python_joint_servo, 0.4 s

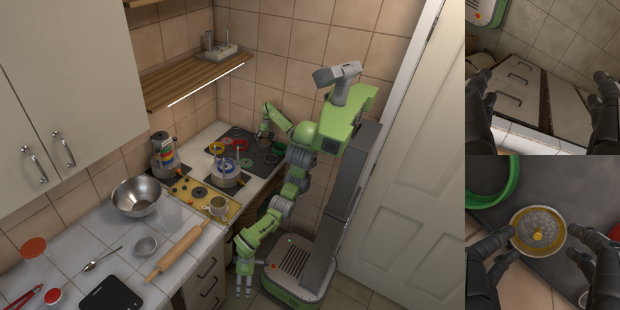R joints 13 -8 68 50 128 138 61, 518 -294 53, 4 0 -100, 60 80 2, 67, tips 18 -42 147, 18 40 147, -18 41 147, -18 -41 147. L joints 90 -6 71 52 110 160 -44, 77 637 100, 0 0 -100, -45 89 0, 126, tips 18 74 147, 18 -74 147, -18 -74 147, -18 74 147. Torso joints 755. Base. Camera -210 1144 1221, 44 -64 -63, -82 -57 0
right.servo_j([0.224, -0.144, 1.194, 0.876, 2.231, 2.414, 1.071])
right.gripper.move(0.067)
right.move_thumb(0.018, -0.042, 0.147)
right.move_index(0.018, 0.040, 0.147)
right.move_middle(-0.018, 0.041, 0.147)
right.move_ring(-0.018, -0.041, 0.147)
left.servo_j([1.579, -0.101, 1.241, 0.900, 1.914, 2.787, -0.764])
left.gripper.move(0.126)
left.move_thumb(0.018, 0.074, 0.147)
left.move_index(0.018, -0.074, 0.147)
left.move_middle(-0.018, -0.074, 0.147)
left.move_ring(-0.018, 0.074, 0.147)
torso.move(0.755)
base.move(0.000, 0.000, 0.000)

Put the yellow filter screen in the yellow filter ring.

right.servo_j([0.233, -0.219, 1.223, 0.951, 2.321, 2.319, 0.838])
right.gripper.move(0.036)
right.move_thumb(0.018, -0.028, 0.147)
right.move_index(0.018, 0.021, 0.147)
right.move_middle(-0.018, 0.021, 0.147)
right.move_ring(-0.018, -0.022, 0.147)
